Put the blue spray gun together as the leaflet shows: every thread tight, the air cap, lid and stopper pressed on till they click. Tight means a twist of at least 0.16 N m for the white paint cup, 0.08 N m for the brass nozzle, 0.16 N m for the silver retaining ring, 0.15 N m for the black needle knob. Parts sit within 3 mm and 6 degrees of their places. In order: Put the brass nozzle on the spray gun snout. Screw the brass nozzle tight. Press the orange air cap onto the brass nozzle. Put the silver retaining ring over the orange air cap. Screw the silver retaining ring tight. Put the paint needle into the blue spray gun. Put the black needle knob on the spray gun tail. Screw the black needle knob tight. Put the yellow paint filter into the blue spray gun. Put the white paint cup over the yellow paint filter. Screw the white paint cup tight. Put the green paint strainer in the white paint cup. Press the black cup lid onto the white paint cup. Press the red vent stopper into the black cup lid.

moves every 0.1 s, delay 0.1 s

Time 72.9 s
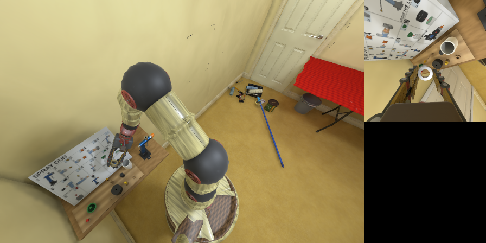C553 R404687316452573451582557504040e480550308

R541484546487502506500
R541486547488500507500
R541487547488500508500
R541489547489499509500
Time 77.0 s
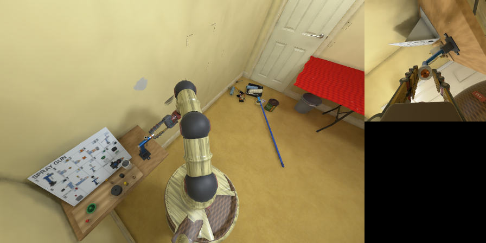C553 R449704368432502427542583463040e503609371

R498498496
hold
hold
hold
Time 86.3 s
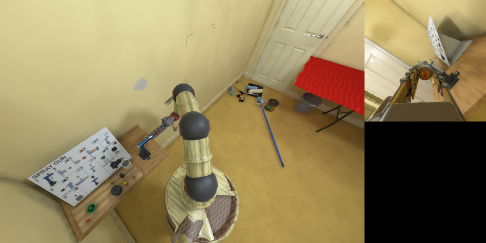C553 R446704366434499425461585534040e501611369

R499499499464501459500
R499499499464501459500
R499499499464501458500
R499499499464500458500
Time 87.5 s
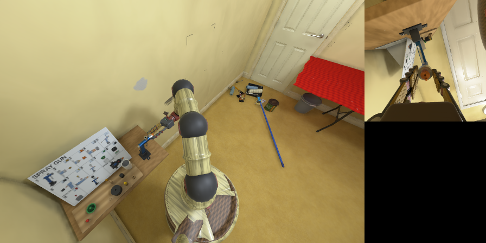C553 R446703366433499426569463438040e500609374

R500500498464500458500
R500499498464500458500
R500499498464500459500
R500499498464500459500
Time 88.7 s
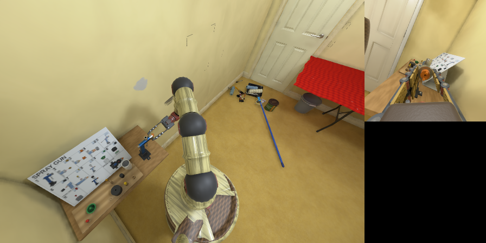C554 R446704366433499426435453559040e500607376

hold
R500498499500500500512
hold
hold
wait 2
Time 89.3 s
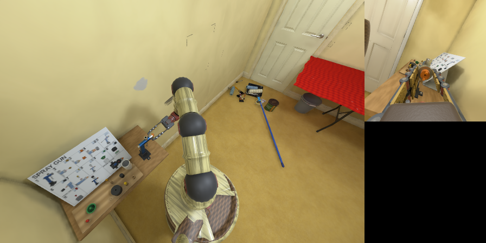C553 R446704366433499426435453559042e500607376

hold
R500499498503500503500
R500499498516500517500
R500498498530500532500
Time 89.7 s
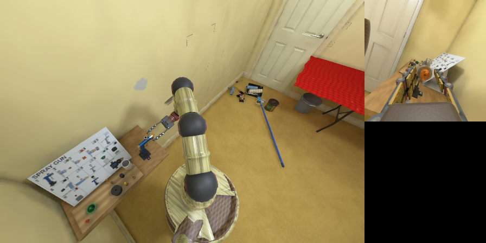C554 R446704366433499426435451559052e500608376

R500498498536500539500
R501498498537500541500
R501498499536500541500
R500498499537499541500
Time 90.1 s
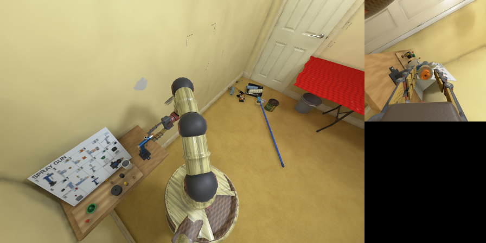C553 R446704366433500426477405521052e500607376

R500499498537499541500
R500499498537500541500
R501499499536500541500
R501498499537500541500
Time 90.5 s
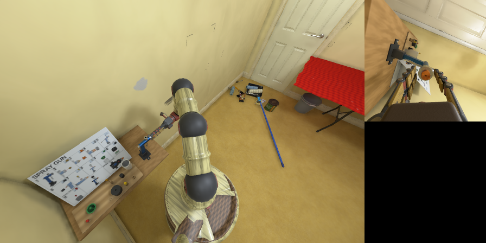C554 R446704366433500426537413467052e500608374

R500498499537500541500
R500498498537500540500
R500499498537500540500
R500499499537500541500
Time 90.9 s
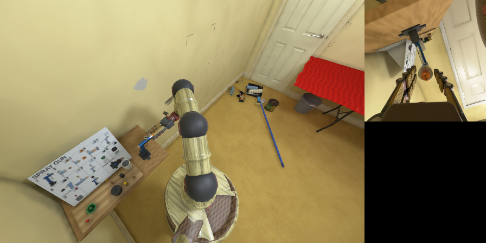C554 R446704366433500426573478435052e500608373

R500499499536499541500
R500499498536499540500
R500498498537500541500
R500498499537500541500
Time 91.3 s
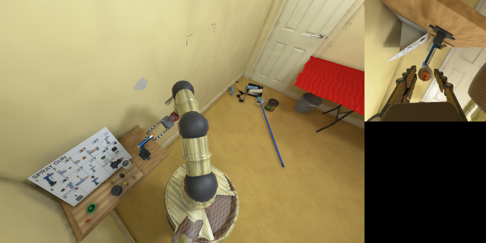C554 R446704366433500425561557445052e501610372

R501498499537500541500
R500498499537500541500
R500498499537500540500
R500499499537500540500
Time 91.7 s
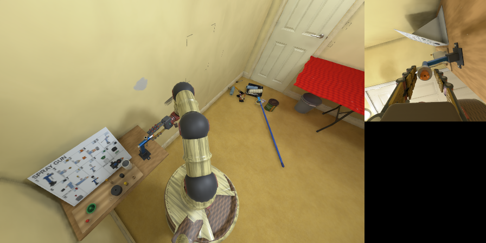C553 R446704366433499426508599492052e501610370

R500499498537500541500
R500498498537500541500
R500498499537500540500
R500498499537499540500
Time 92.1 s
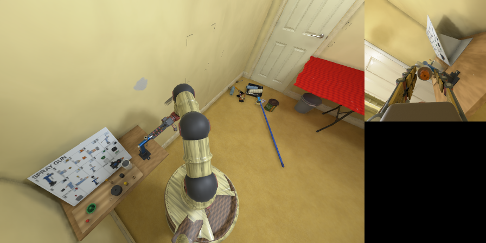C553 R446704366433499426451575544052e501611368

R500498499537499541500
R500498499534500538500
R500498498521500524500
hold
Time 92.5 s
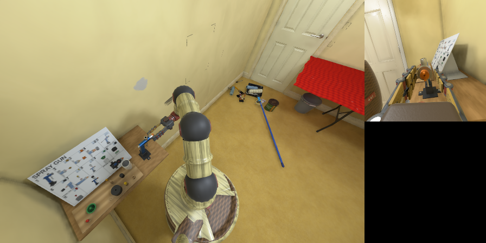C553 R446704366433500426426504567052e502612366

hold
hold
R500499499500500500482
Re498498508
Re498497508
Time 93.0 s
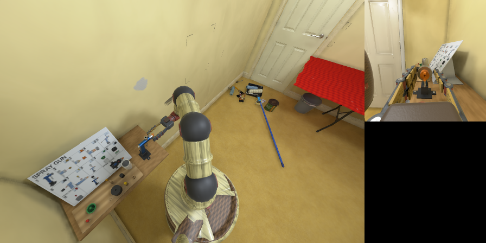C553 R446704366433499425426494567052e501613366

hold
R501498498
hold
hold
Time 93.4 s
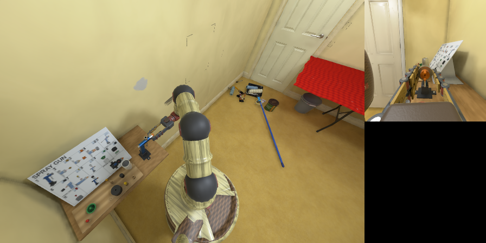C553 R446704366433500425426494567040e501612368

R500498499500500500492
R500498499492501491500
R500498499477501474500
R500498499467500463500
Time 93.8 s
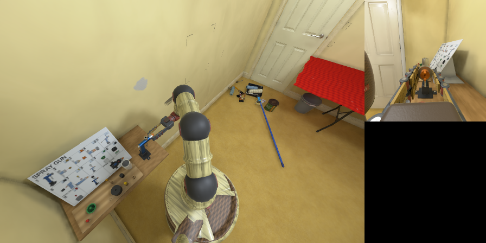C553 R446704366433500426426502567040e501612368

R500498499464500460500
R500498499463501459500
R499498499463501459500
R499498499463501459500
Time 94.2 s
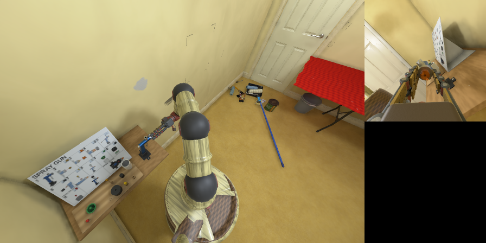C553 R446704366433500425448572546040e501611370

R499498499464501459500
R499498500464501459500
R499499500464501459500
R499499500464501458500
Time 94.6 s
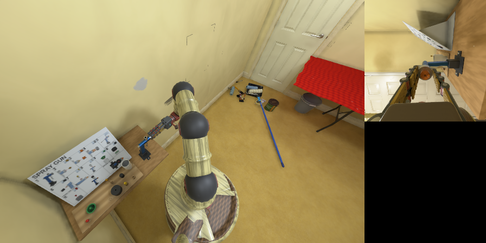C553 R446704366433499425505600495040e500610372

R499499500464500458500
R499499500464500458500
R499499499464501458500
R499500499464501459500
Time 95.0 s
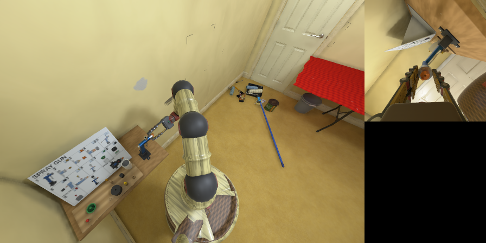C553 R446704366434499425559561447040e500609373

R499500499464500459500
R499500499464500458500
R500500499464500458500
R500500499464500459500
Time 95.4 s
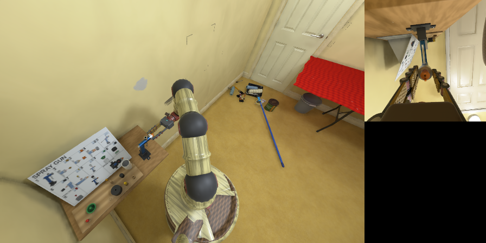C553 R446703366433499426573483434040e500609374

R500500499464500459500
R500500499464500458500
R500500499464500458500
R500500499464500459500
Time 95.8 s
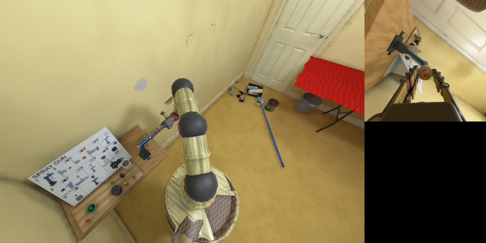C553 R446703366433499426540415465040e500608375

R500499498464500459500
R500499498464500458500
R500499498464500458500
R500499498464500459500
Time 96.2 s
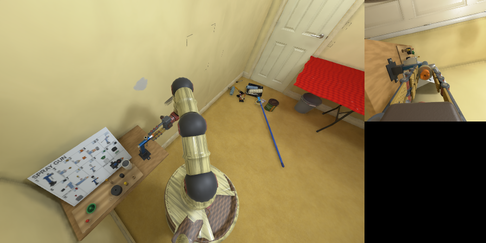C554 R446704366433499426480404519040e500607376

R500499498464500459500
R500499499472500468500
R500498499486500484500
hold
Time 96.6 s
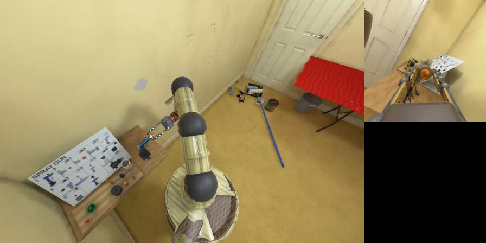C553 R446704366433499426436449558040e500607377

hold
R500498499501500501512
hold
hold
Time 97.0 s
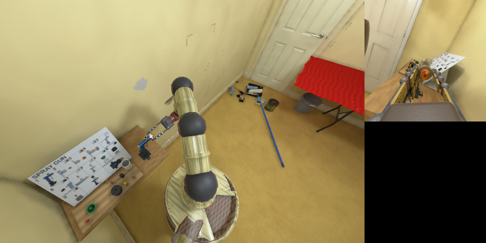C553 R446704366433500426435453559040e500607377

hold
hold
hold
hold
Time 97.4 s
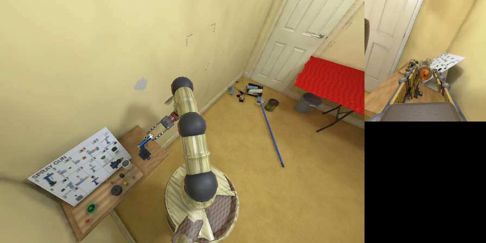C553 R446704366433500426435453559047e500607376

hold
R501499498503500503500
R501499498516500518500
R500498498531500534500
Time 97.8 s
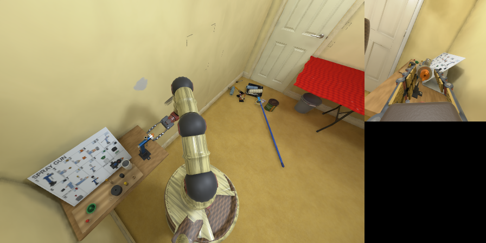C554 R446704366433500426436451558052e500607376

R500498499537500541500
R500498499539499542500
R500498498539500543500
R500498498539500543500
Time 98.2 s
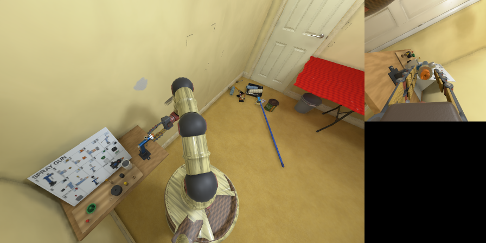C554 R446704366433500426479404519052e500607376

R501499499539500543500
R501498499539499543500
R501499498538499543500
R500499498538500543500
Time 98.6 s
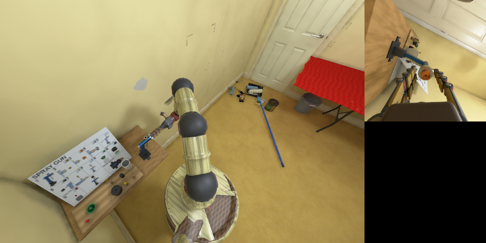C553 R446704366433500426542417463052e500608375

R500499498538500543500
R500498499539500543500
R500499499539500542500
R500499499539500542500
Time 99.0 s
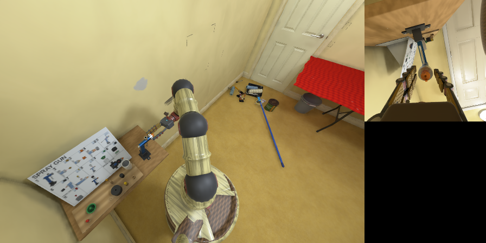C554 R446704366433499426574490433052e500609374

R500498499539500543500
R500498498539499543500
R500499498539499543500
R500498499538500543500
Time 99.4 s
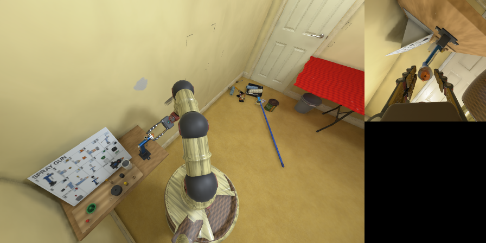C553 R446704366433500426553570452052e500609372

R500498499538500543500
R500498499536500540500
R500499498523500524500
R500499498508500508500
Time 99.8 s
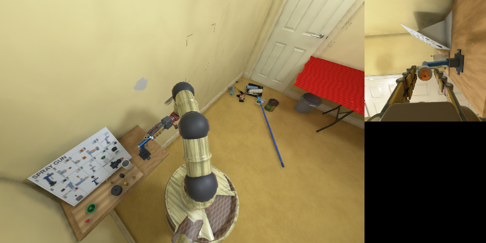C553 R446704366433499426495600504052e501610371

R500498499
hold
hold
hold
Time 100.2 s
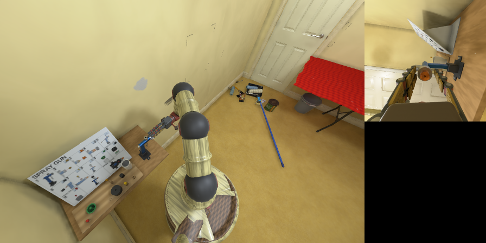C553 R446704366433500426488599511052e501610370

R501498498500500500482
hold
hold
R500499499
hold
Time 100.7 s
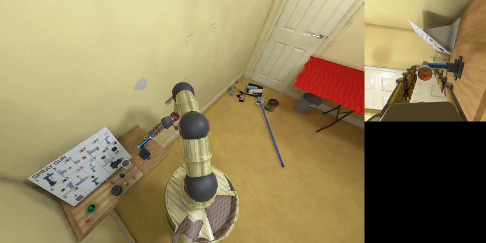C553 R446704366433500426488599511052e501610370

hold
hold
hold
hold
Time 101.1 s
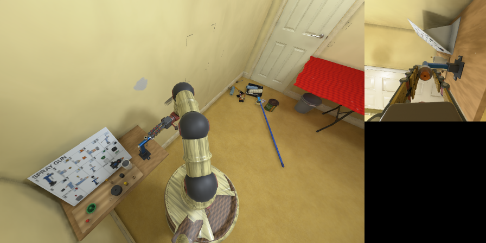C553 R446704366433499426488599510040e501610370

R500499499501500500492
R500499499492500491500
R500499498478500474500
R500499498468500463500
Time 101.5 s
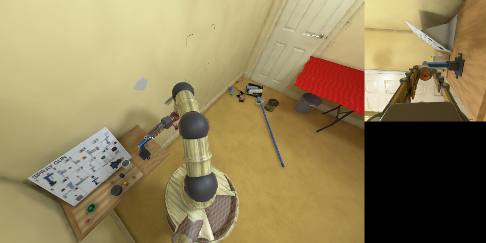C553 R446704366433499426498600501040e501610371

R500499498464500460500
R500499498464500460500
R500499498465500460500
R500498499465500460500
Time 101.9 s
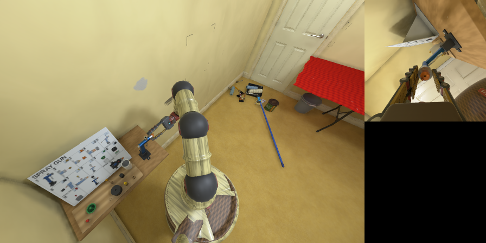C553 R446704366433499425552571452040e500610372

R500498499465501460500
R500498499465500459500
R500498499464500459500
R499499499464501460500
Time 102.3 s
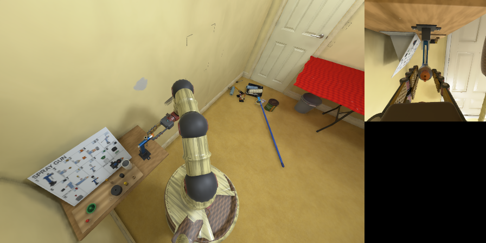C553 R446704366433500425575496433040e500609373

R499499499465501460500
R499499499465500460500
R499499499464500460500
R499499499465501459500
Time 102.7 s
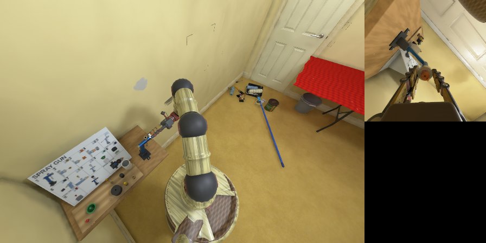C553 R446704366434499425550425457040e499608375

R499499499465501459500
R499499499465501460500
R499499499465500460500
R499499499464500459500
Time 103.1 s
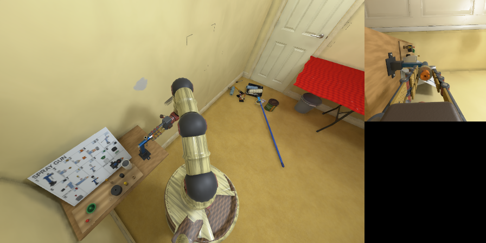C553 R445704366433499425494400507040e499608376

R500499499464501459500
R501498498469500464500
R501498498477500474500
R500498499484500483500
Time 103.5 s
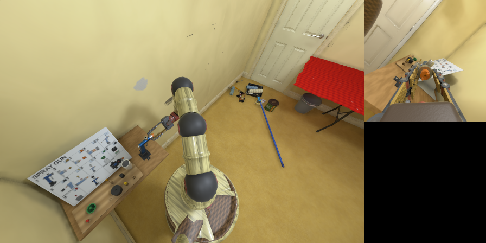C553 R446704366433500426446432549041e500607376

R500498499490500488500
R500498498493500492500
R500498498495500494500
R500497498497500496500
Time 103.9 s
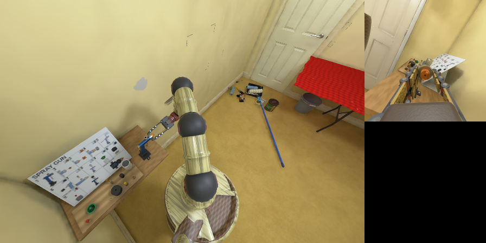C554 R446704366433500426436449558040e500607376

R500497498498500498500
R500498499498500498500
hold
hold
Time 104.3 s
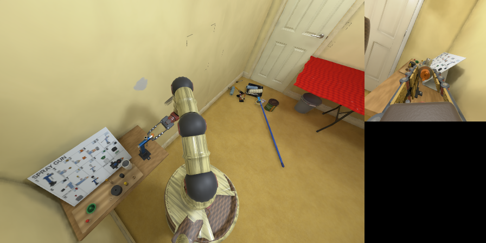C554 R446704366433500426435452559040e500607376

R500497499499500499513
hold
hold
hold
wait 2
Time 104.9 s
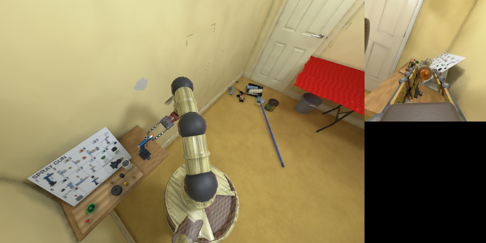C554 R446704366433500426435452559046e500607376

hold
hold
R500499498
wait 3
R505498503
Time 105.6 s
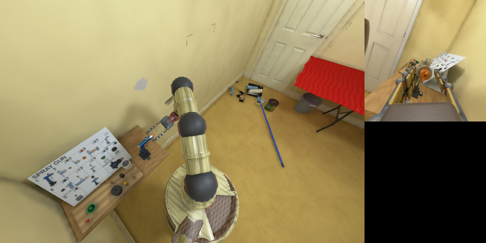C554 R445704366433500426434453559053e500607376

R510498509
R516498516
R520496521502500501500
R518485518509499503500
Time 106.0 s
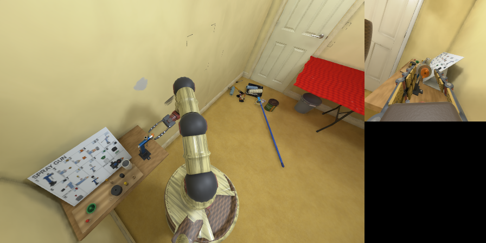C553 R450704370433500426434453559053e503608377

R512471511518498505500
R499460496527497507500
R487455483533495508500
R475460471536492508500
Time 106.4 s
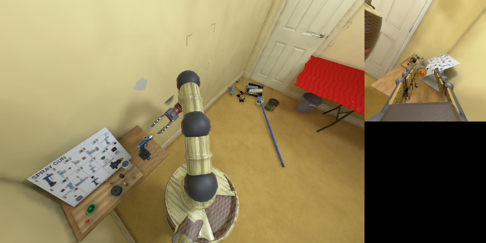C554 R454693374434514426437435544053e506593371

R467469461537490508500
R461481455537486508500
R459490452537483508500
R459497452537479509500
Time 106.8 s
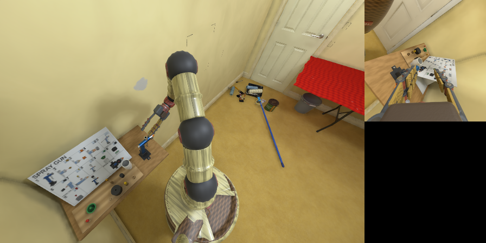C553 R440681360441546433445417493053e497562348

R460501452537475510500
R462504455535472510500
R464506457533470509500
R466508460531469508500
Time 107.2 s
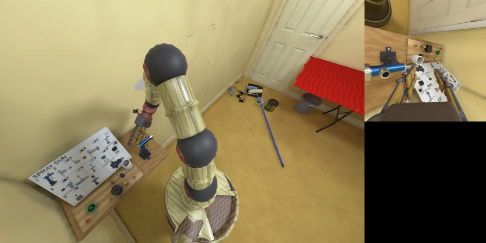C553 R423681340454571447471432433053e488548323

R468509463529467507500
R471510466527464507500
R473510468525462507500
R476509471522461506500
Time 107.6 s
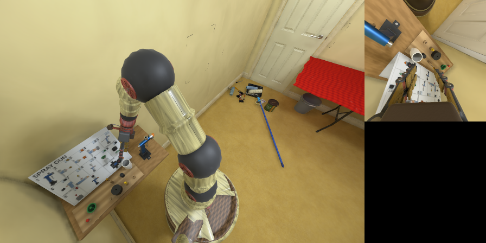C553 R409686324469587463519468407053e482544307

R478509474520460505500
R479510475519458504500
R479511475517457503500
R480512475516456502500
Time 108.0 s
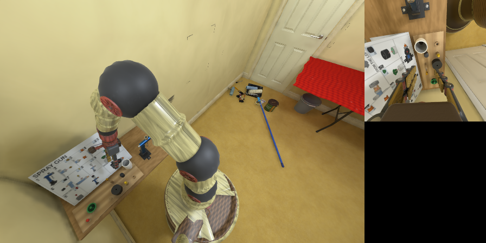C553 R399691312481595477573498432053e474545298

R481514476515456500500
R482516477514456498500
R483518479512457497500
R486518483509464496500
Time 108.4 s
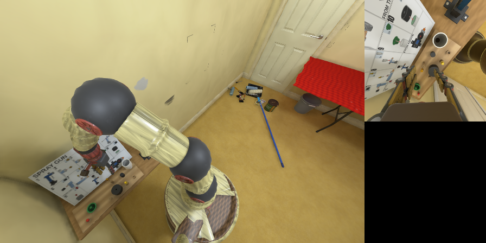C553 R390698302493599491600507494053e462550291

R490515487507474497500
R495509493504485499500
R500503497501494500500
R502499500
